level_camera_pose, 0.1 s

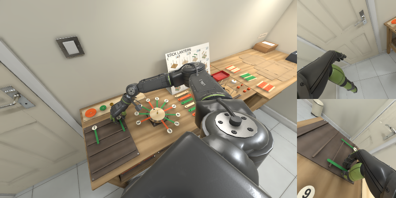R -171 580 349, -5 100 -3, -88 -6 -47, 15, tips 15 32 124, 24 62 126, 6 62 126, -10 40 66, -22 39 60. L -570 262 -174, 0 100 0, 66 0 -75, 96, tips 15 12 123, 21 -106 124, 4 -106 125, -13 -107 122, -28 -104 102. Base. Head -41 48. Camera 606, 0 74 67, 100 0 0
R457645337495600497412494453015t500500500i500500500m500500500r500500500l500500500 L357566207500600500566500425096t500500500i500500500m500500500r500500500l500500500 B500500500 E500500

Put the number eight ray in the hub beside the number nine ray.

R457648337495600497412494453015
